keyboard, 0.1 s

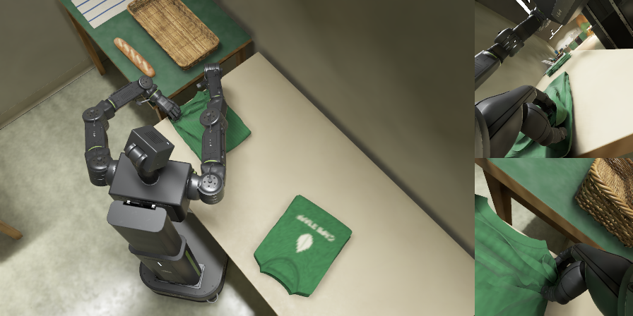R -200 1999 1209, 20 91 -35, -45 40 80, 29, tips 13 18 104, 18 60 105, 3 60 105, -11 60 103, -23 62 92. L -379 1999 1076, 32 91 -25, -71 40 57, 28, tips 13 -19 104, 17 -60 105, 3 -60 105, -11 -60 102, -23 -62 92. Base. Camera 2030, -4 92 40, 100 4 0

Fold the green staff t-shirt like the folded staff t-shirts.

R> r1 w1 z3 thumb 0 -2 0 index 0 2 0 middle 0 3 0 ring 0 3 0 little 0 4 1 L> z4 thumb 0 3 0 index 0 -3 0 middle 0 -3 0 ring 0 -3 0 little 0 -3 0
